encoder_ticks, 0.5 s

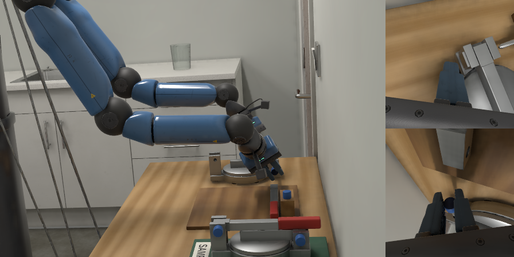R joints 10 21 66 40 -65 -111, 662 -183 44, 48 51 -71, -86 12 -50, 18. L joints -19 28 60 13 -55 156, 673 -31 44, 45 -35 -82, -62 -79 0, 0. Torso joints 765. Base. Camera 324 -1852 584, 7 97 -23, 99 -9 -7
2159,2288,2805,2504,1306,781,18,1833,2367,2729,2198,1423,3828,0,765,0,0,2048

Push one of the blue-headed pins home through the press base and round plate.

2153,2287,2805,2501,1312,786,0,1832,2368,2729,2197,1422,3830,0,765,0,0,2048
